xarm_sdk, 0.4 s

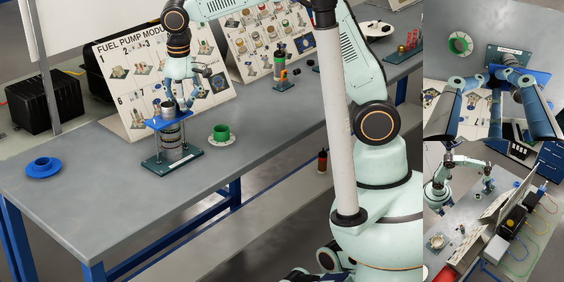R 372 297 154, 0 1 -100, 34 94 1, 19, tips 0 -16 145, 17 1 146, -13 15 144. Base. Camera -765 1224 910, 64 -57 -51, -69 -72 -5
arm.set_servo_cartesian([372.1, 296.7, 154.2, 179.7, 0.0, 160.2])
arm.set_gripper_position(114)
arm.move_thumb(0.0, -16.1, 145.1)
arm.move_index(17.2, 1.4, 145.6)
arm.move_middle(-12.8, 14.5, 144.3)
base.move(0.0, 0.0, 0.0)

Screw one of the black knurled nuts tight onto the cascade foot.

arm.set_servo_cartesian([373.1, 297.0, 155.2, 179.8, 0.0, 159.1])
arm.set_gripper_position(118)
arm.move_thumb(2.0, 7.9, 131.1)
arm.move_index(-24.8, 3.6, 120.6)
arm.move_middle(4.2, -20.5, 122.3)
base.move(0.1, -0.1, 0.0)
